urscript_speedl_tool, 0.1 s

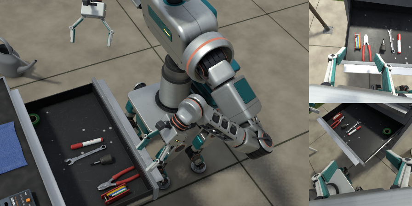R -191 1143 1326, -5 73 -68, -100 1 8, 144. L 58 1225 817, -57 78 -26, -36 5 93, 90. Camera 1398, 6 75 66, 100 -7 0

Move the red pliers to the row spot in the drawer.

speedl(in_tool([0.000, 0.000, 0.000, 0.00, 0.00, 0.00]), a=5) # right
rq_move(0) # right
speedl(in_tool([0.016, 0.073, 0.186, 0.09, -0.40, -0.22]), a=5) # left
rq_move(99) # left
